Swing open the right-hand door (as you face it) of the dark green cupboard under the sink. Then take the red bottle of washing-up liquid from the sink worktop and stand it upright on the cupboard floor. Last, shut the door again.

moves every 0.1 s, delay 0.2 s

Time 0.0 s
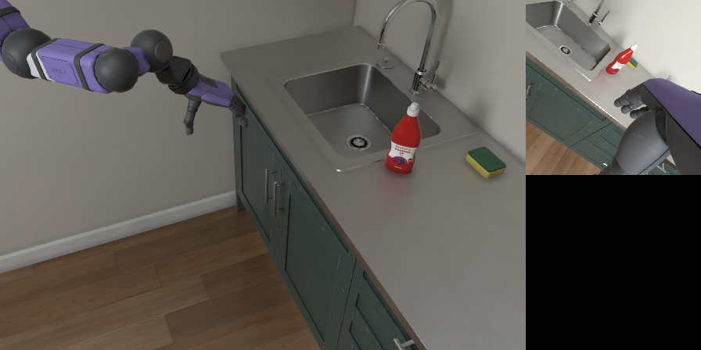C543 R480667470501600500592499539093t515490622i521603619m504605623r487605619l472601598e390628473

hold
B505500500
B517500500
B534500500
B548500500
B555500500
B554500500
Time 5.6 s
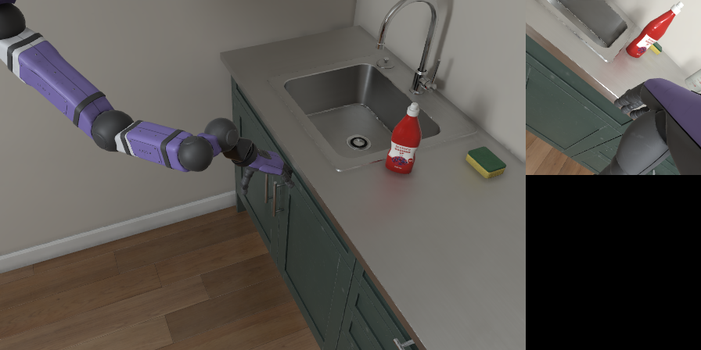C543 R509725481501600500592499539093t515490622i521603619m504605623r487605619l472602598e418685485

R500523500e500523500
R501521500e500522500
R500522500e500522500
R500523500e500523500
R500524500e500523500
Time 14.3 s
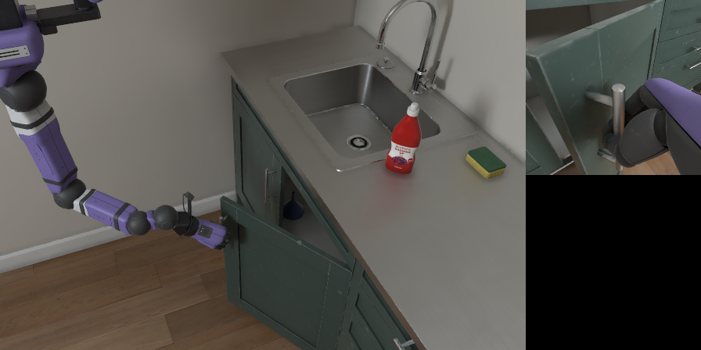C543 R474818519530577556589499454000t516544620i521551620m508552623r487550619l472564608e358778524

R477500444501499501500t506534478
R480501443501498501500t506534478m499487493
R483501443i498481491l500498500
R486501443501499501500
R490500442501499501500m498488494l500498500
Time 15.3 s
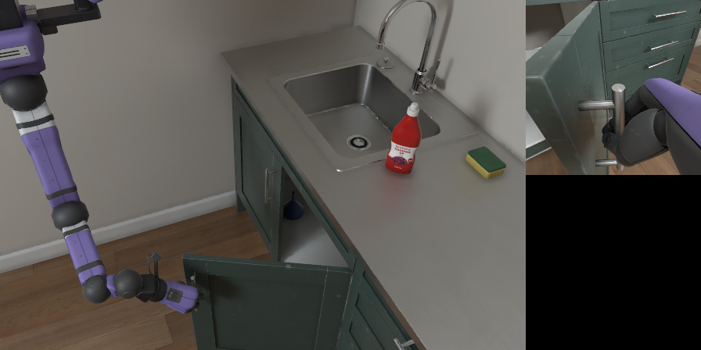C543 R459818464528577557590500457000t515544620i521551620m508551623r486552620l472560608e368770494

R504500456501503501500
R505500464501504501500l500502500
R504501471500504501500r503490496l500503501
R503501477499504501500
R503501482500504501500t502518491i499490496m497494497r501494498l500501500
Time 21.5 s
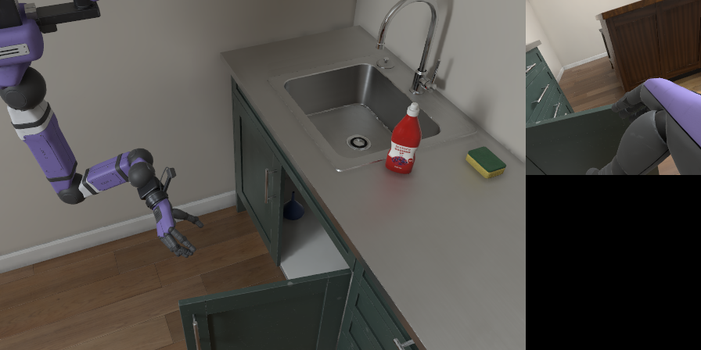C543 R459771476580558487486496401080t515500622i521594622m504595623r487596619l472595602e359776529

R500475500e502477500
R500472500e504477500
R500473500e504477500
R501475500e502478500
R500478500e500478500
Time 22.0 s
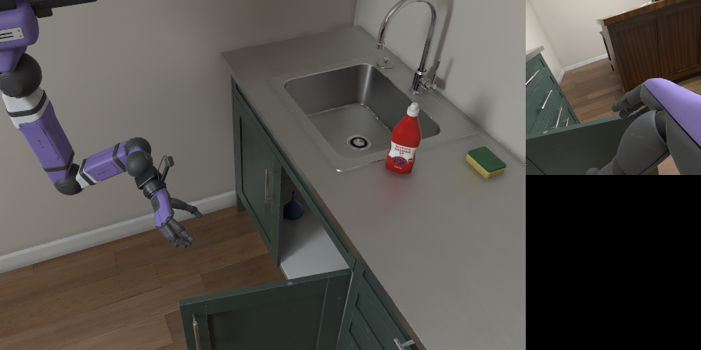C543 R459759476580558486486496401080t515500622i521594622m504595623r487596619l472595602e360766529

R500480500e499478500
R500479500e499478500
R500478500e500478500
R500478500e500478500
R500478500e500478500
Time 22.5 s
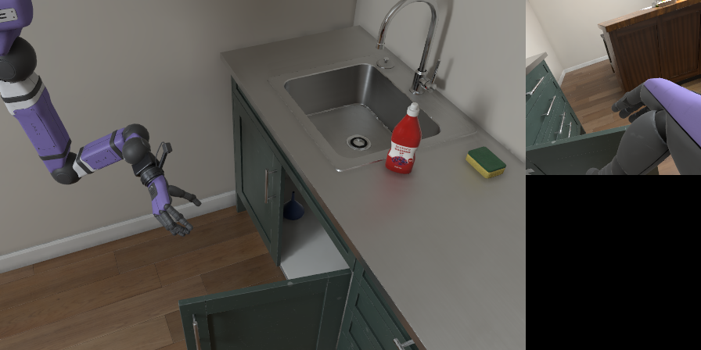C543 R459748476580558487486496401080t515500622i521594622m504595623r487596619l472595602e360754529

R500478500e499478500
R500477500e500478500
R500478500e500478500
R500478500e500478500
R500479500e499478500
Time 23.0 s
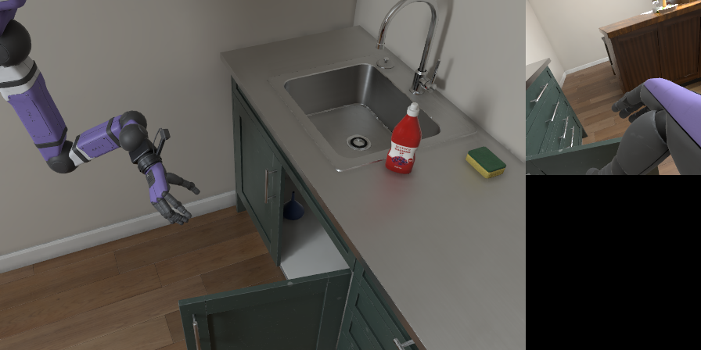C543 R459737476580558487486496401080t515500622i521594622m504595623r487596619l472595602e360743529

R500478500e500478500
R500478500e500478500
R501477500e500478500
R500479500e499478500
R500478500e500478500
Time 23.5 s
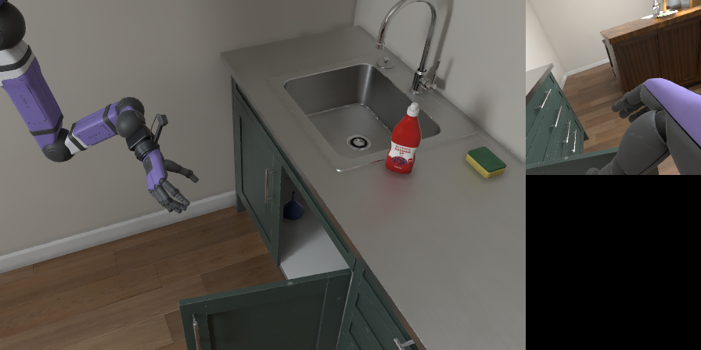C543 R459725476580558487486496401080t515500622i521594622m504595623r487596619l472595602e360732529

R500478500e500478500
R500477500e500478500
R500478500e499478500
R500478500e500478500
R500479500e499478500
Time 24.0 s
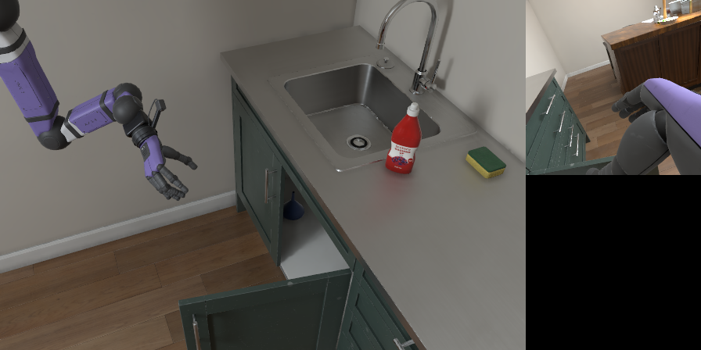C543 R459714476580558487486496401080t515500622i521594622m504595623r487596619l472595602e360721529

R500478500e500478500
R500478500e500478500
R500477500e500478500
R500478500e499478500
R500481500e497478500
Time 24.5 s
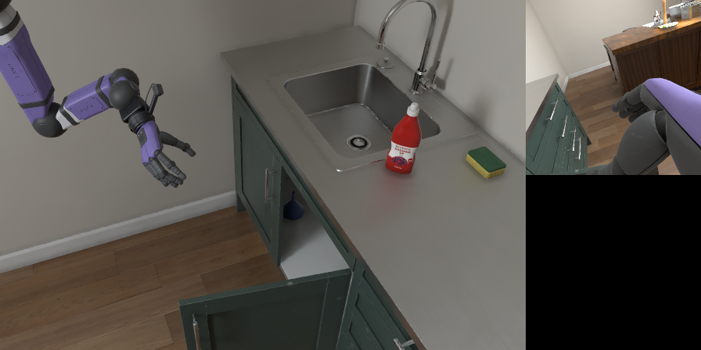C543 R459702476580558487486496401080t515500622i521594622m504595623r487596619l472595602e360709529

R500484500e495478500
R500488500e495484500
R500492500e498491500
hold
hold
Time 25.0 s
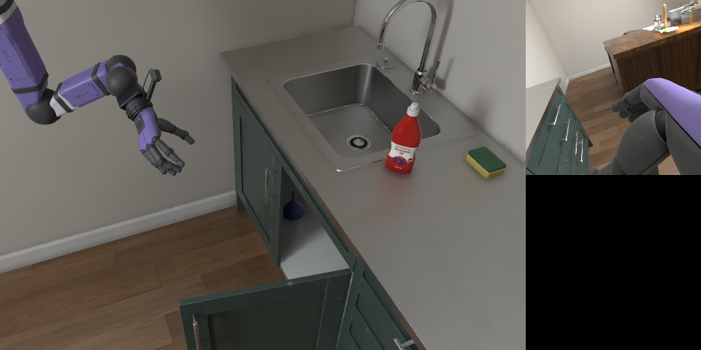C543 R459693476580558487486496401080t515500622i521594622m504595623r487596619l472595602e359699528

hold
B501500500
B507500500
B516500500
B525500500
B533500500
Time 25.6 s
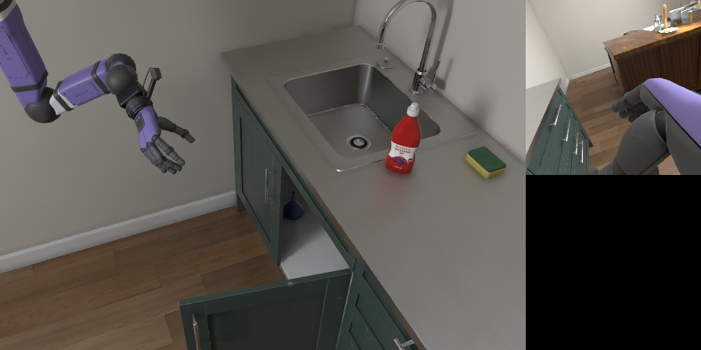C543 R460693476580558487486496401080t515500622i521594622m504595623r487596619l472595602e359698529

B541500500
B549500500
B556500500
B561500500
B566499500
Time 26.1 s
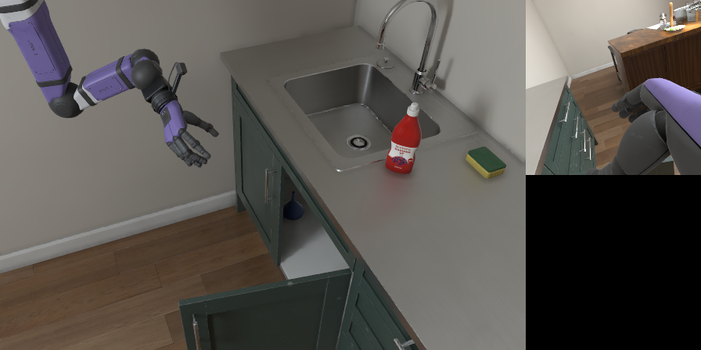C543 R476693483581558487487496401080t515500622i521594622m504595623r487596619l472595602e376698536

R500500500 B570499500
B573500500
B575501500
B576500500
B576499500
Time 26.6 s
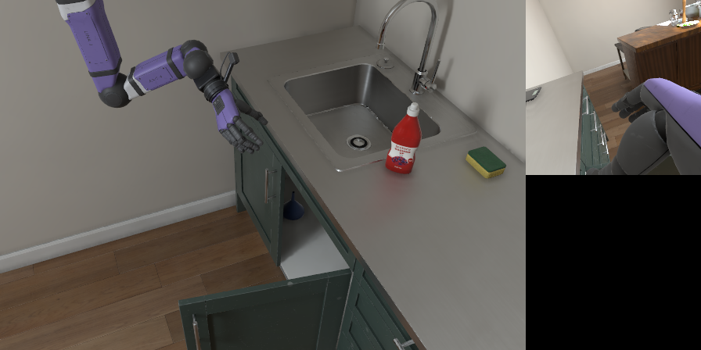C543 R508693496580558487486496401080t515500622i521594622m504595623r487596619l472595602e407698549

B574500500
B572500500
B569500500
B565500500
B560500500
